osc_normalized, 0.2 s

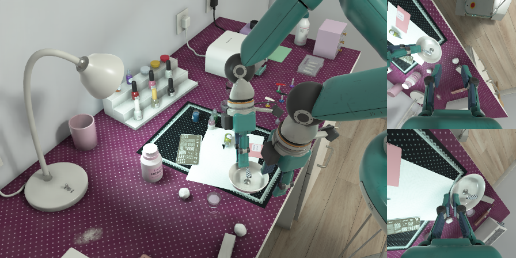R 478 -251 86, 3 38 -92, 4 92 38, 5. L 475 -96 179, 3 -21 -98, -9 97 -21, 44. Camera 780 390 777, -20 -74 -65, -97 25 1

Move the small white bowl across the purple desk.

[-0.035, -0.007, -0.190, -0.008, 0.008, 0.038, 0.99, -0.043, -0.133, -0.294, -0.124, -0.011, 0.063, 0.47]
